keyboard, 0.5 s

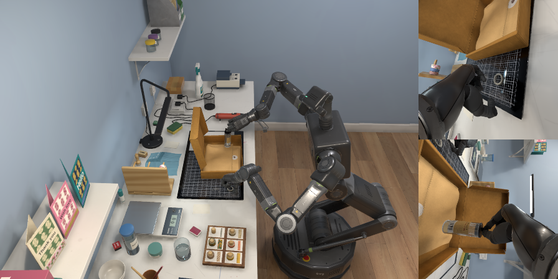R 53 1229 1613, -70 60 39, -58 -17 -79, 0, tips 16 40 124, 17 52 126, 6 45 64, -10 43 57, -22 42 52. L 41 1401 1301, -21 96 -17, 62 0 -78, 30, tips 16 -16 107, 16 -78 108, 7 -44 74, -10 -40 66, -21 -39 59. Base. Camera 1436, -3 63 78, 100 5 0

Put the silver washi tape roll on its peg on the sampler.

L> d1 f10 w24
